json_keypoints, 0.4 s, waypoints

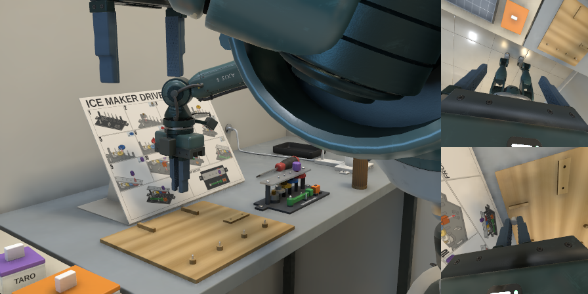R 571 -311 922, 1 0 -100, -98 18 -1, 13. L 346 65 1199, 0 0 -100, 0 -100 0, 110. Base. Camera -16 507 1226, 50 -84 -21, -86 -51 -1
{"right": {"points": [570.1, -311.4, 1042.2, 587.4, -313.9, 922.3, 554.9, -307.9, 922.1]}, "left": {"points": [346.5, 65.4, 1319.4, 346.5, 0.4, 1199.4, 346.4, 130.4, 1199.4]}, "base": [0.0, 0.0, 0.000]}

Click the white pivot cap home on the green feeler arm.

{"right": {"points": [528.2, -347.3, 1080.9, 538.7, -348.6, 961.0, 519.0, -345.0, 960.9]}, "left": {"points": [346.4, 65.4, 1319.5, 346.4, 0.4, 1199.5, 346.3, 130.4, 1199.4]}, "base": [0.1, 0.0, 0.000]}
